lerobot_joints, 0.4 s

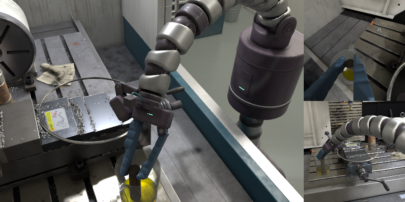R joints -3 22 -13 10 38 10 142, 811 396 134, 51 48 -71, 69 -73 0, 31. Torso joints 239. Camera 952 873 784, -31 -70 -64, -92 39 1
{"j1.pos": -3.1, "j2.pos": 21.8, "j3.pos": -13.0, "j4.pos": 10.2, "j5.pos": 38.0, "j6.pos": 10.5, "j7.pos": 142.4, "grip.pos": 26, "t1.pos": 239.2}

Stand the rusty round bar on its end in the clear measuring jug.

{"j1.pos": -3.1, "j2.pos": 21.8, "j3.pos": -13.1, "j4.pos": 10.2, "j5.pos": 38.2, "j6.pos": 10.6, "j7.pos": 142.2, "grip.pos": 18, "t1.pos": 239.3}
